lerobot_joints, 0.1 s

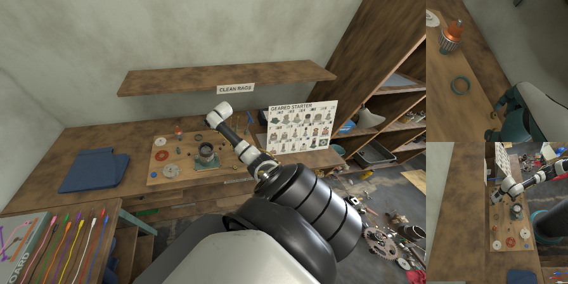R joints 16 36 86 22 -67 7, 503 -507 126, -4 -16 -99, 98 -20 -1, 25, tips 15 19 125, 15 73 126, 6 44 74, -10 40 66, -21 39 60. Torso joints 424. Base. Head -44 49. Camera 49 -60 724, 47 -46 -75, -69 -72 0
{"j1.pos": 15.6, "j2.pos": 36.4, "j3.pos": 86.4, "j4.pos": 21.5, "j5.pos": -67.3, "j6.pos": 7.3, "grip.pos": 26, "thumb_x.pos": 14.8, "thumb_y.pos": 18.6, "thumb_z.pos": 124.7, "index_x.pos": 15.4, "index_y.pos": 73.1, "index_z.pos": 125.6, "middle_x.pos": 6.1, "middle_y.pos": 43.8, "middle_z.pos": 74.4, "ring_x.pos": -9.7, "ring_y.pos": 40.1, "ring_z.pos": 66.3, "little_x.pos": -21.5, "little_y.pos": 38.9, "little_z.pos": 59.5, "t1.pos": 423.6, "forward.pos": 0.0, "left.pos": 0.0, "turn_left.pos": 0.0, "pan.pos": -44.0, "tilt.pos": 48.5}

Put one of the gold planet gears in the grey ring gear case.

{"j1.pos": 22.0, "j2.pos": 34.9, "j3.pos": 72.1, "j4.pos": 23.5, "j5.pos": -58.8, "j6.pos": -6.0, "grip.pos": 15, "thumb_x.pos": 14.8, "thumb_y.pos": 21.6, "thumb_z.pos": 123.7, "index_x.pos": 15.4, "index_y.pos": 68.1, "index_z.pos": 124.6, "middle_x.pos": 6.1, "middle_y.pos": 43.8, "middle_z.pos": 73.4, "ring_x.pos": -9.7, "ring_y.pos": 40.1, "ring_z.pos": 65.3, "little_x.pos": -20.5, "little_y.pos": 38.9, "little_z.pos": 59.5, "t1.pos": 423.6, "forward.pos": 0.0, "left.pos": 0.0, "turn_left.pos": 0.0, "pan.pos": -43.9, "tilt.pos": 48.5}
